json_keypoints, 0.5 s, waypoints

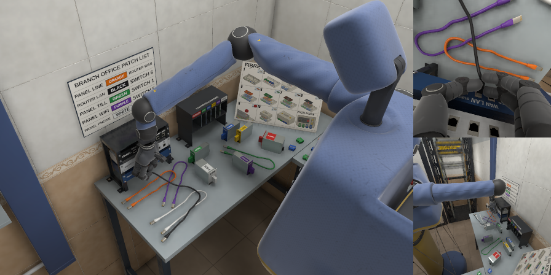R 788 104 69, 14 -1 -99, -25 97 -4, 0, tips 0 -11 157, 15 8 159, -15 13 160. Base. Camera -125 637 1205, 54 -51 -67, -69 -73 1
{"arm": {"points": [770.7, 105.1, 188.2, 790.4, 94.4, 69.9, 785.5, 113.7, 69.0], "thumb": [0.0, -11.2, 157.4], "index": [15.2, 8.2, 158.8], "middle": [-15.2, 12.6, 159.8]}, "base": [0.0, 0.0, 0.000]}

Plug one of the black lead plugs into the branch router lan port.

{"arm": {"points": [770.1, 104.8, 187.8, 792.6, 84.2, 70.0, 782.9, 123.1, 68.2], "thumb": [0.0, -22.8, 158.8], "index": [15.2, 19.9, 159.9], "middle": [-15.2, 20.4, 159.7]}, "base": [-0.4, -0.1, -0.001]}
